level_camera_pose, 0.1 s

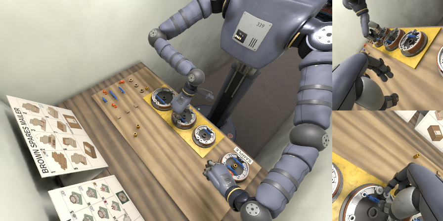R 107 700 436, 16 98 8, -76 18 -62, 7, tips 15 31 124, 15 63 125, 6 44 74, -10 41 66, -22 40 59. L 203 656 134, -17 97 17, 24 21 -95, 31, tips 15 -24 124, 24 -70 125, 7 -70 126, -10 -40 66, -22 -39 60. Base. Camera 800, 3 83 55, 100 -3 0
R527675359516598508424518438007t500500500i500500500m500500500r500500500l500500500 L551664284483597517524521405031t500500500i500500500m500500500r500500500l500500500 B500500500

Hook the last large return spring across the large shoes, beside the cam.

R514675365514599507423515438007m500500499l501500501 Li500501500r500500499
